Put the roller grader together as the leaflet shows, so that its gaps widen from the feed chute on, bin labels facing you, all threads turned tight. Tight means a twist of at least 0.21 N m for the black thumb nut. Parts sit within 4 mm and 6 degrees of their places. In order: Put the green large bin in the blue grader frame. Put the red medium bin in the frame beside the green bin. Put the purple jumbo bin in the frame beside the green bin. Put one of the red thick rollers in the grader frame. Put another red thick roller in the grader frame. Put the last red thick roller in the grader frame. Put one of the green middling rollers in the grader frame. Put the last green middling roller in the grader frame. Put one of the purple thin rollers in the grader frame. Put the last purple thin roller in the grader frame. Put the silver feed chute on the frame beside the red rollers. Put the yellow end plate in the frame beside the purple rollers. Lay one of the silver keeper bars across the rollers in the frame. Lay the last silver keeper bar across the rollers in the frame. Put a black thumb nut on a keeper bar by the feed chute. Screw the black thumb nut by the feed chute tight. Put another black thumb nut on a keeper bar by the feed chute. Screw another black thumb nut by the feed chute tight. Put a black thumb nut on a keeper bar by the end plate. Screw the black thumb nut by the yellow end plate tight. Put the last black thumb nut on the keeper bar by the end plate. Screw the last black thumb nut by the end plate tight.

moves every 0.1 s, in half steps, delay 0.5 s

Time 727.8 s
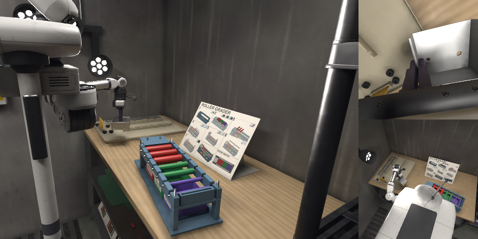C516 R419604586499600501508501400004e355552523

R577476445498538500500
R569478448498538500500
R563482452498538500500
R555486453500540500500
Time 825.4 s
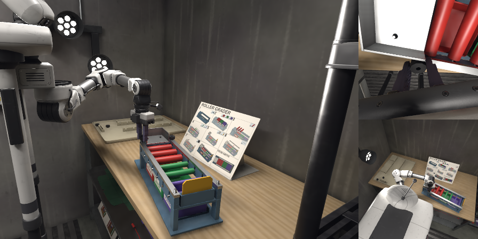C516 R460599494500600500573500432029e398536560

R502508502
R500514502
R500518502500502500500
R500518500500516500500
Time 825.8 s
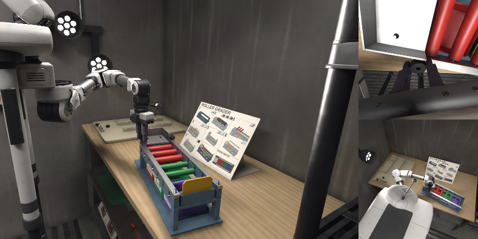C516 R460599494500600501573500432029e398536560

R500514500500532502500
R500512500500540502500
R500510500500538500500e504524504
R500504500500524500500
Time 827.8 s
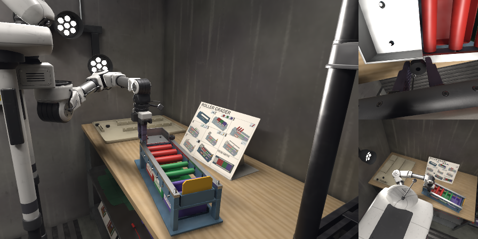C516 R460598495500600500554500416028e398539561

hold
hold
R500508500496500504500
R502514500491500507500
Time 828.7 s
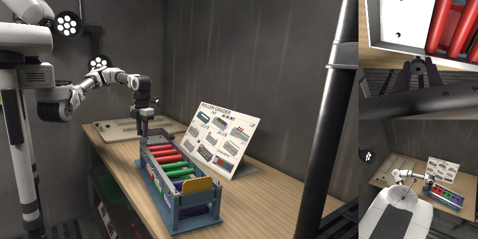C516 R460596494498600498573500432028e398536560

R510508501
R508502505
R505502511
R499502508
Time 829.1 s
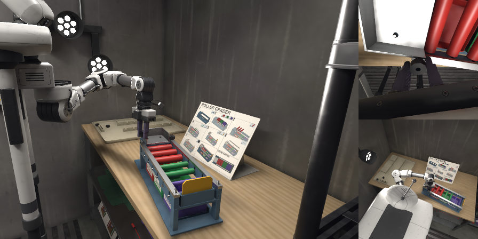C516 R460598494494600492573499431029e398539561

R495502506
R498502498
R503502492
R509500495
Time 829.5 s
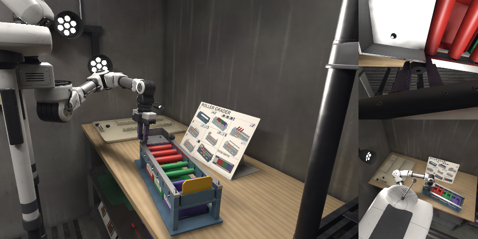C516 R460599494492599492573500431028e398540561

R510500501
R505502507
R501506506
R501510506
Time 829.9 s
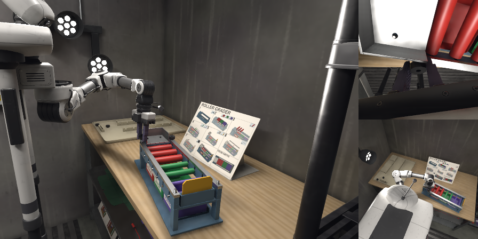C516 R460600494493599492573500431028e398539561

R501514506500502500500
R502516504502516500500
R502516504502530500500
R502516504502540500500
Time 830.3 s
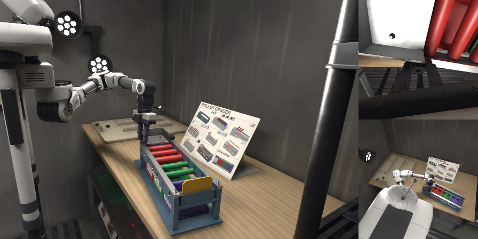C516 R460600494492599492573500431028e399540561

R502514504502538500500e514524501
R504506504502526500500e508516503
R504498504
hold
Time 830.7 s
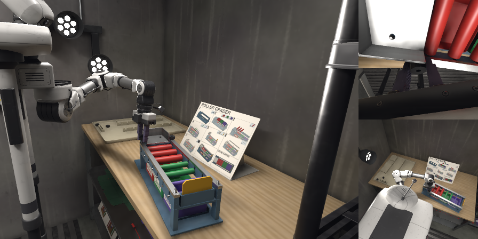C516 R460600494492599493568500426029e400540561

hold
hold
R504494502
R504490502
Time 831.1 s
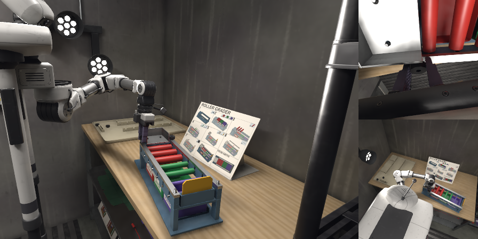C516 R460600494490599494550500414028e401543561

R502490502
hold
R502498502
hold
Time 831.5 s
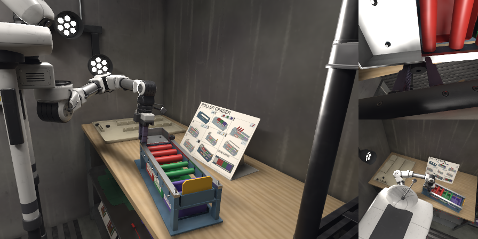C516 R460600494490599495550500413028e401542561

R502498502500498500500
R502492500500484500500
R502486500500468498500
R502482500500460498500
R502482500500462500500
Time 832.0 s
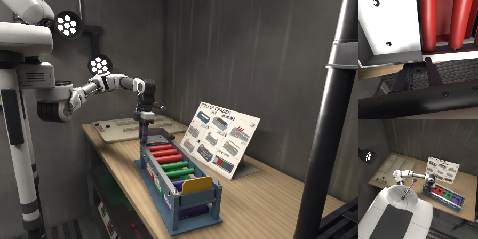C516 R460599494491599495550500413028e401542561

R502488500500476500500
hold
hold
hold
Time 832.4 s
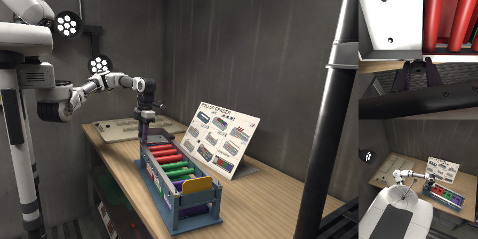C516 R460596494492599493565500424028e399539560

R500494502491500507500
R500486502482498516500
R500482502480498520500
R498482502480498520500
R498482500480498520500
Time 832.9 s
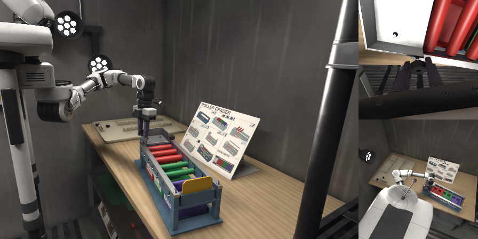C516 R461595494493599493573500431028e398537560

R500484500482498518500
R500490502489500511500
R500496500496500504500
hold
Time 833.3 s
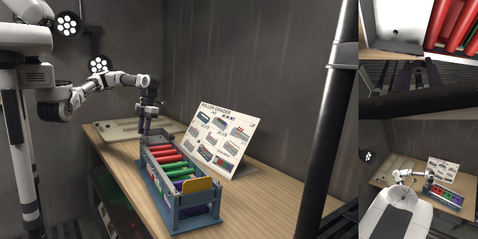C516 R461592495483597481574500432028e400541561

hold
R500518500498500502500
R500536500497498506500
R500544498495498508500
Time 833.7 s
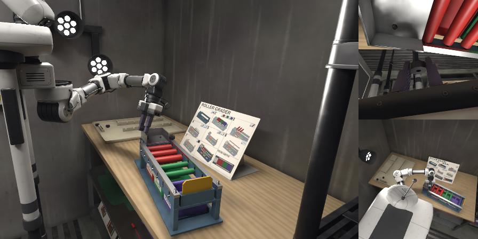C516 R461589495473592471574501433028e401543561

R500540498495498506500
R502534502
R502532504
R507526507
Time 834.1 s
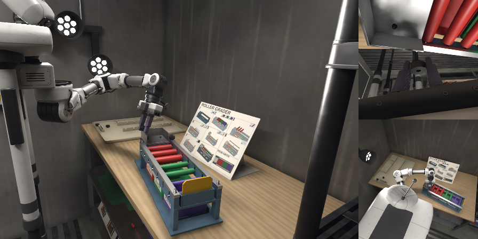C516 R460591495472591470574501433028e401545561

R509518509
R505512509
R499512510
R497512506
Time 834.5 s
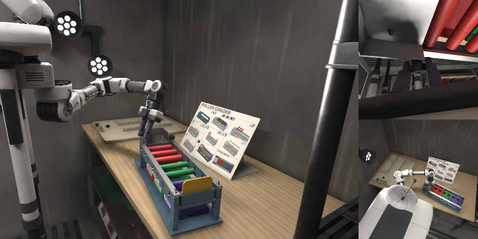C516 R460597494470590468575502434029e402548562

R496510502
R500510498
R506510497
R508510503
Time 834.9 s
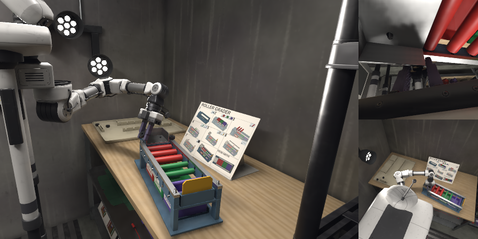C516 R460598494469590467575501434029e402549562

R509508509
R503504510
R499508508
R499512506
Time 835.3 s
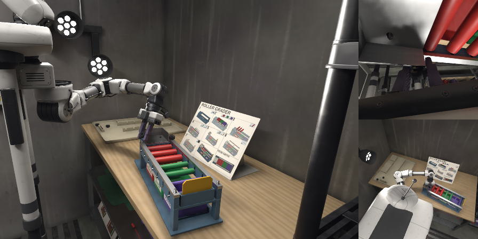C516 R460599494470590468575501434029e402549562

R499518506502500500500
R499518506502514502500e514512497
R501514506502530502500e527514494
R504508504502538502500
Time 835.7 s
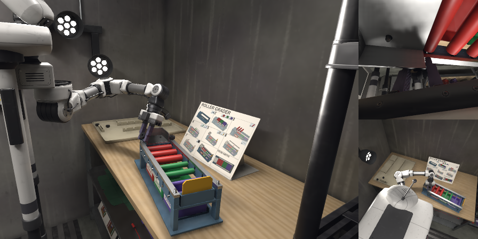C516 R460600494469589468575502434029e402549562

R506506503500540502500
R508500503500528500500
R510492503
R512490503
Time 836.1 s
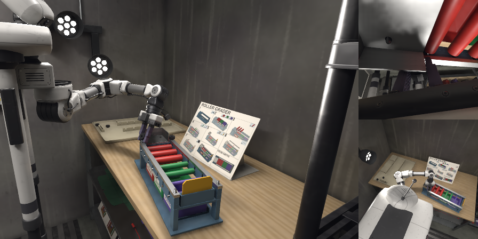C516 R460601494468590470571502429029e404551561

hold
hold
hold
R508494503
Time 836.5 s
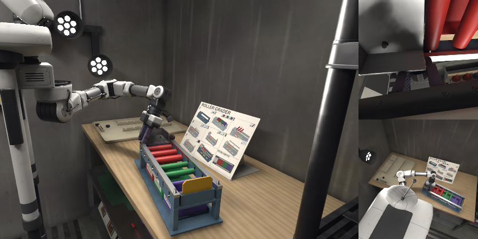C516 R459601494461590478554503416029e408550560

R508490503
R508490503
hold
hold
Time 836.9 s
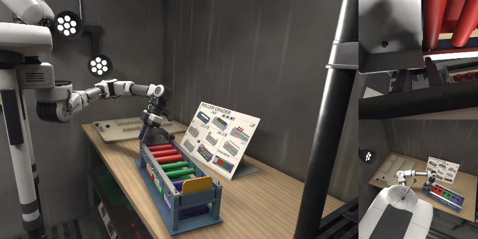C516 R459600494461590478554502416029e409550560

hold
R504492500500484500500
R506486499500468500500
R504482496500460500500
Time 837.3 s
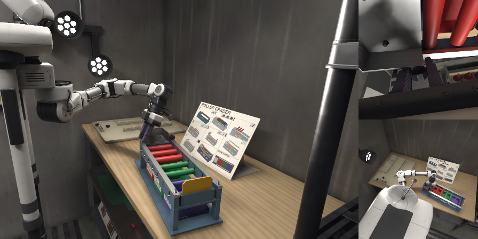C516 R460599494461590478554502416029e409549559

R502482496500464500500
R502490498500476500500
hold
R500500500
hold
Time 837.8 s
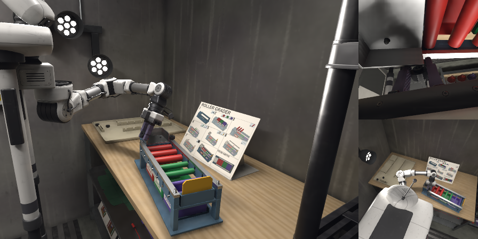C516 R461597494465590473565503424029e406547560

R498494502
R493468507
R482444516
R461462537496502504500
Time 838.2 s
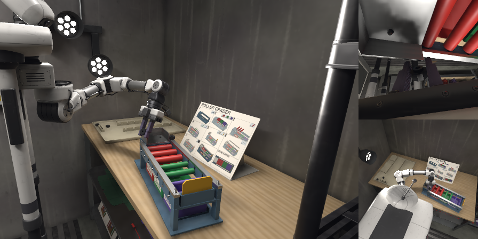C516 R461595494469590468576503435029e403546561

R439498557489502507500e428528520
R427524570487502509500e410524518
R425532571489502509500e407504510
R429538572489504509500e411488502
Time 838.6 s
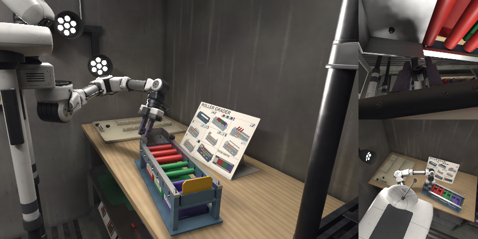C516 R460591494469590468576503434029e401543561

R437544573489504511500e428484497
R453556572489502511500e450484495
R468566569489502509500e472506499
R488578565489504509500e506514503
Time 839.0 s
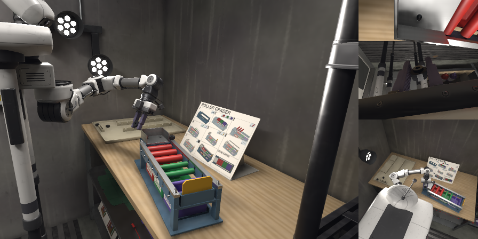C516 R448591506465586462575501434029e383546565

R504584561489504509500e530518505
R517586554491502509500
R520582546491502507500
R517568534493502505500
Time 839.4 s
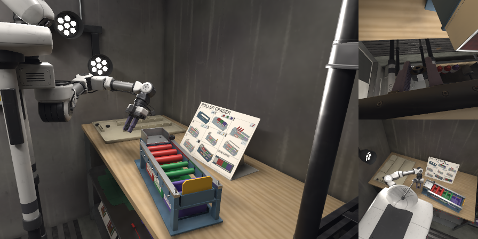C516 R436601521458579456574501432029e372545564

R514554523496502504500e532524501
R509542515498500502500e530500499
R507536509e524498498
R505534507e514508499
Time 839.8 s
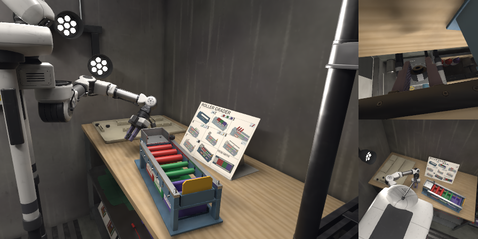C516 R437618534452572450572500431029e379553565

R502532504e508518501
R500520502e504512500
Re502504500
hold
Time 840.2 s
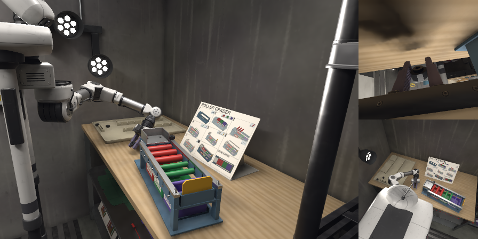C516 R439629538450569448572500431029e385555565

hold
hold
hold
R500502500
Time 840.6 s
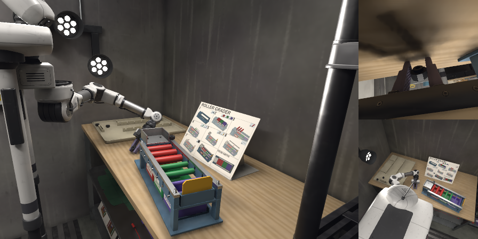C516 R439634539450569448572500431029e386558565

R500504500500500500510
R500504500500500500508
hold
hold
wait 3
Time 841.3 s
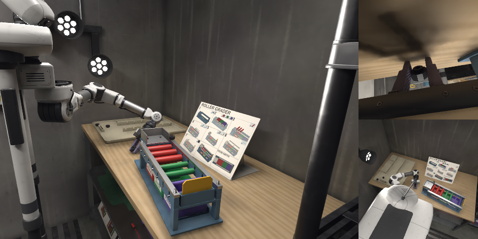C516 R440634539450569448572500431029e386558565

hold
hold
hold
R500494502511498491500
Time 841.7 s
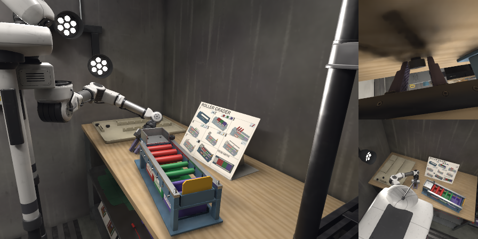C516 R440634539450569448572500431036e386558565

R500484504522496484500
R502482504528494478500
R504488502528492476500
R506494503528492476500
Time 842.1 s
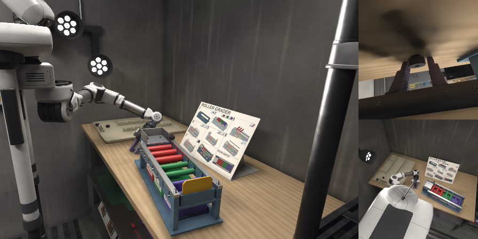C516 R440634539450569448572500431036e386558565

R504494502528492476500
R504490502530492477500
R504490504530490475500
R504490504528492474500
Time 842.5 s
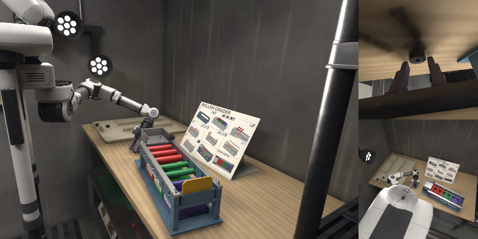C516 R440632539461582458574501433037e378549565

R504490502528492476500e461466486
R504488502530492477500e467466485
R504488504528492478500e471470485
R502492502517496486500
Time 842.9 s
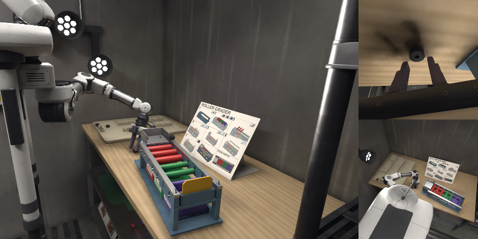C516 R441630540478594475578502438037e369540563

hold
hold
hold
hold
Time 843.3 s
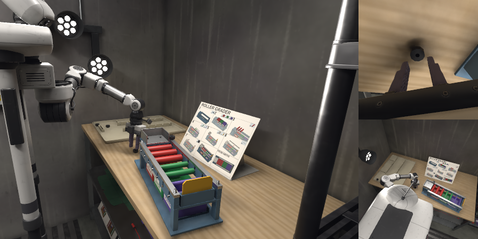C516 R442628541496600495582500443037e362533560

R505516507500502500500
R511532513500506500500
R509538511
R504534504
